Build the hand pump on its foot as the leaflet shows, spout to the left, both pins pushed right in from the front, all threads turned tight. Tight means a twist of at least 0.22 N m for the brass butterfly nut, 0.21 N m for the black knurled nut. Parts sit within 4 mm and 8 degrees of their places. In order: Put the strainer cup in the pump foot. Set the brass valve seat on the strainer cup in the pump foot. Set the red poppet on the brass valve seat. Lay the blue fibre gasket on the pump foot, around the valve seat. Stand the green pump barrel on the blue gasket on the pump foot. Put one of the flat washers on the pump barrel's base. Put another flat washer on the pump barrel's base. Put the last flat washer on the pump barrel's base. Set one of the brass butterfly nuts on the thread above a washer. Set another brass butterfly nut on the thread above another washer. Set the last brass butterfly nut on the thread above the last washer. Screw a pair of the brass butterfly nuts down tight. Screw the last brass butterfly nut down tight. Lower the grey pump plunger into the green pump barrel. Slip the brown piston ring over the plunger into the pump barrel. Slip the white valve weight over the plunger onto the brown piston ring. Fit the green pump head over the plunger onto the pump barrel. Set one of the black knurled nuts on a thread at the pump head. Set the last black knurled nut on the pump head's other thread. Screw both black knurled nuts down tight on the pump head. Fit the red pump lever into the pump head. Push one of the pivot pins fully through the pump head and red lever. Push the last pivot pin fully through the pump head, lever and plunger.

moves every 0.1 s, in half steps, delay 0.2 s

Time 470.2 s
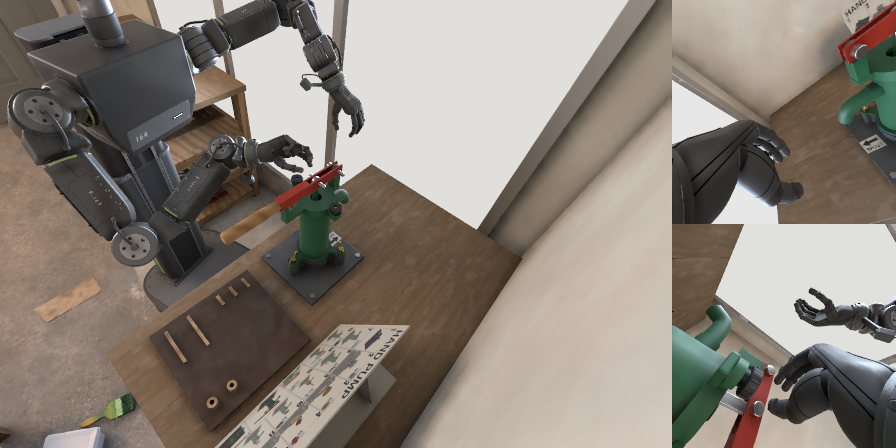C551 R488630401575496434565483574017t513524605i520554605m505554606r492534555l482533550e394661361 L514635447500600500413500550035t512484605i518437605m503437605r490437602l477436591e468586530

R416474578e504528562
R425476570e494536575
R449482544e490530561
R472490521
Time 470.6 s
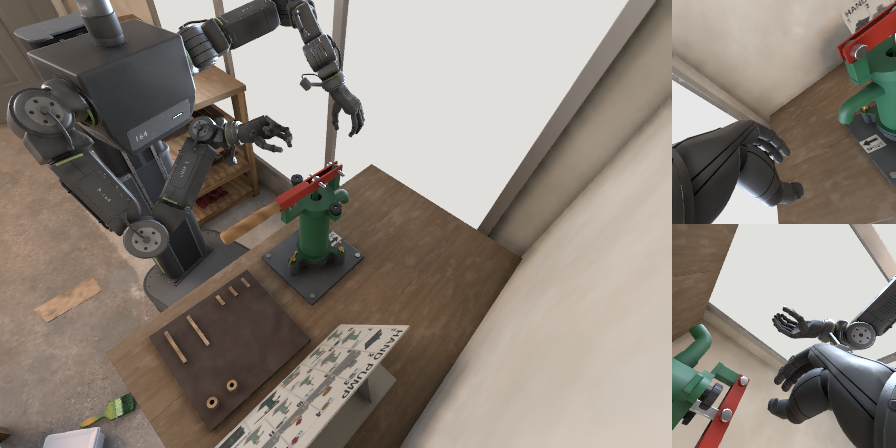C551 R474626414575496434565483574017t513524605i520554605m505554606r492534555l482533550e394665369 L513635447500600500413500550035t512484605i518437605m503437605r490437602l477436591e468586530

hold
R496498500
hold
hold
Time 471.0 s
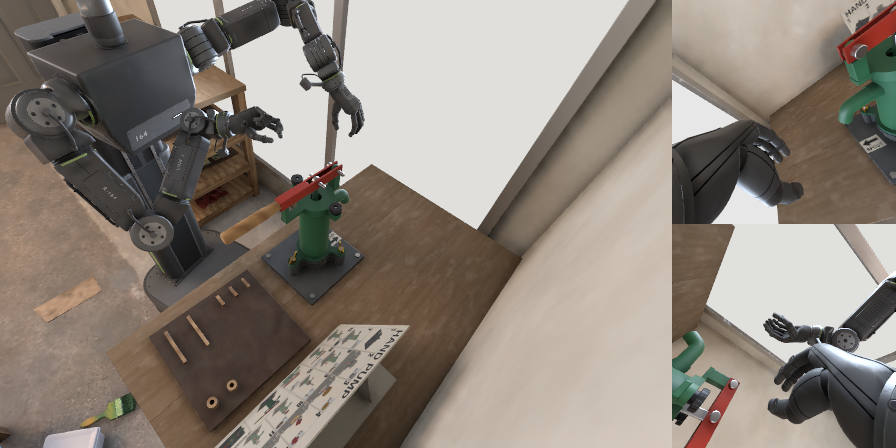C551 R468624420575496434565483574017t513524605i520554605m505554606r492534555l482533550e393669376 L513635447500600500413500550035t512484605i518437605m503437605r490437602l477436591e468585530

hold
hold
hold
hold
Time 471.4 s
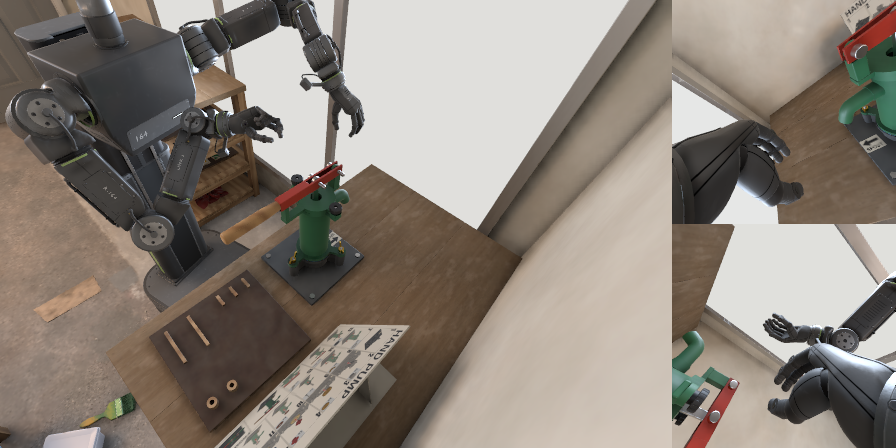C551 R468624420575496434565483574017t513524605i520554605m505554606r492534555l482533550e393669377 L514635447500600500413500550035t512484605i518437605m503437605r490437602l477436591e468586530

hold
hold
hold
hold
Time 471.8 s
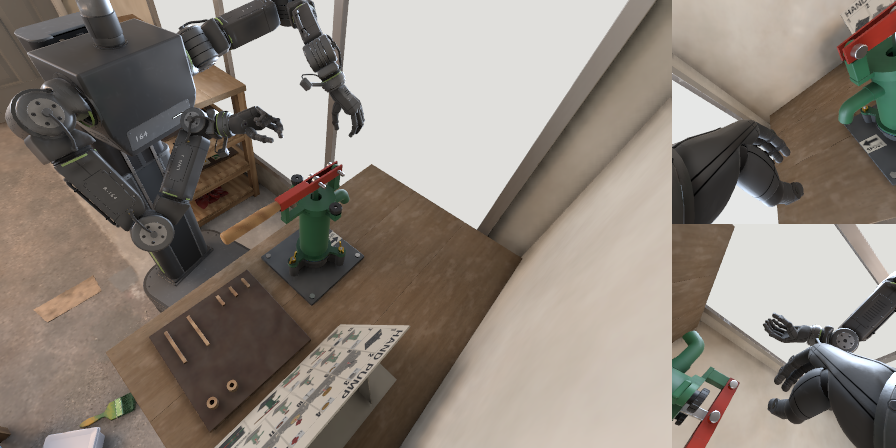C551 R468624420575496434565483574017t513524605i520554605m505554606r492534555l482533550e393669377 L514635447500600500413500550035t512484605i518437605m503437605r490437602l477436591e468585530

hold
hold
hold
hold
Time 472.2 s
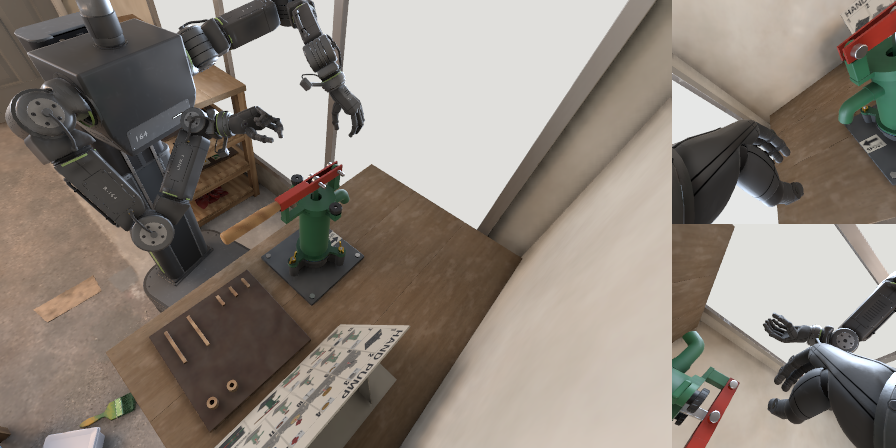C551 R468624420575496434565483574017t513524605i520554605m505554606r492534555l482533550e393669377 L514635447500600500413500550035t512484605i518437605m503437605r490437602l477436591e468585530

done
